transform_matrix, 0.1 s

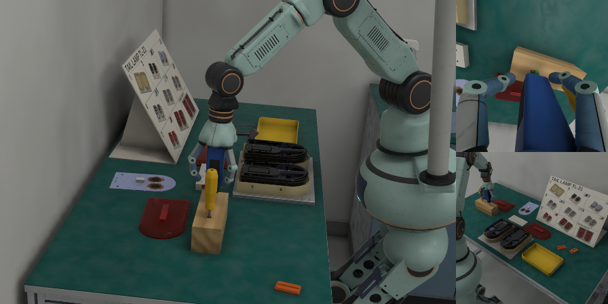R 467 296 139, 4 6 -100, 19 98 7, 63, tips 0 -39 146, 35 20 147, -34 20 147. Base. Camera 321 1789 871, 7 -91 -40, -99 -10 6
matrix: -0.980 0.194 0.035 0.467 0.196 0.979 0.064 0.296 -0.022 0.069 -0.997 0.139; gripper: 0.063; thumb: 0.000 -0.039 0.146; index: 0.035 0.020 0.147; middle: -0.034 0.020 0.147
base: 0.000 0.000 0.000

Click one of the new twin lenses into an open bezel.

matrix: -0.980 0.194 0.035 0.467 0.196 0.979 0.064 0.296 -0.022 0.069 -0.997 0.144; gripper: 0.064; index: 0.034 0.020 0.146; middle: -0.034 0.021 0.146
